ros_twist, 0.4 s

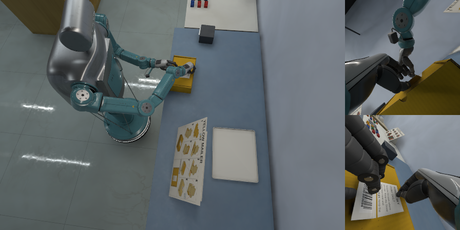R 606 112 871, 23 14 -96, 71 65 27, 0, tips 11 52 119, 19 41 121, 1 54 125. L 500 125 887, 82 -11 -56, -55 7 -83, 18, tips 16 -29 124, 21 -62 126, 4 -62 125. Base. Camera 524 -602 1920, -3 35 -93, 100 1 -3

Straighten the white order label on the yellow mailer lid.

right_twist: {linear: {x: -0.036, y: -0.002, z: 0.036}, angular: {x: -0.12, y: 0.28, z: -0.04}}
right_gripper: {position: 0.026}
right_thumb: {thumb_x: -0.008, thumb_y: -0.068, thumb_z: 0.015}
right_index: {index_x: 0.005, index_y: 0.053, index_z: 0.011}
right_middle: {middle_x: 0.000, middle_y: 0.041, middle_z: 0.009}
left_twist: {linear: {x: 0.000, y: 0.000, z: 0.000}, angular: {x: 0.00, y: 0.00, z: 0.00}}
left_gripper: {position: 0.016}
left_thumb: {thumb_x: 0.000, thumb_y: -0.003, thumb_z: 0.002}
left_index: {index_x: 0.000, index_y: 0.000, index_z: 0.000}
left_middle: {middle_x: 0.000, middle_y: 0.000, middle_z: 0.000}
cmd_vel: {linear: {x: 0.000, y: 0.000}, angular: {z: 0.000}}
